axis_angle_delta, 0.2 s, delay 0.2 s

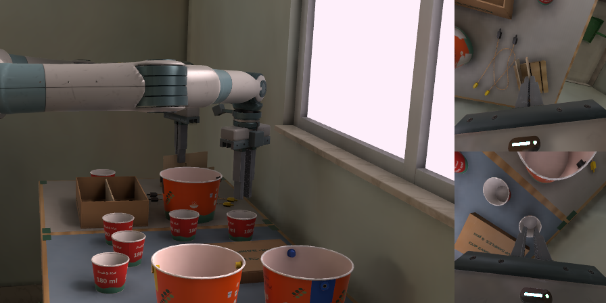R 738 -128 116, 0 0 -100, 87 50 0, 18. L 681 338 98, 1 0 -100, -36 93 0, 2. Base. Camera 246 -1674 557, 27 94 -21, 96 -27 5

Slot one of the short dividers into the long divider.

right position: 0.0 0.0 0.0
left position: -8.6 -5.8 5.0; rotation: 0.00 0.03 -1.00 6.1; gripper: 0.4
base: 0.0 0.0 0.0
